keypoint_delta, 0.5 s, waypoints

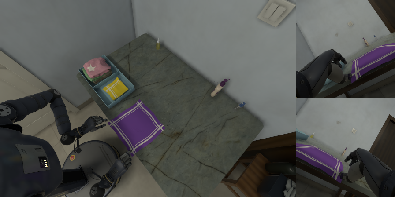R -132 829 49, 48 63 61, 48 -77 42, 23, tips 15 21 124, 15 75 126, 6 43 75, -10 40 66, -21 39 60. L -292 830 235, 67 63 38, -49 77 -41, 22, tips 15 -22 124, 15 -72 125, 6 -44 74, -10 -40 66, -21 -39 60. Base. Camera 876, -2 90 44, 100 2 0

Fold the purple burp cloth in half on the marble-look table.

R466586473545430537524414518t500501500i500499500m500500500r500500500l500500500 L467586472544424540520418521t500500500i500500500m500500500r500500500l500500500
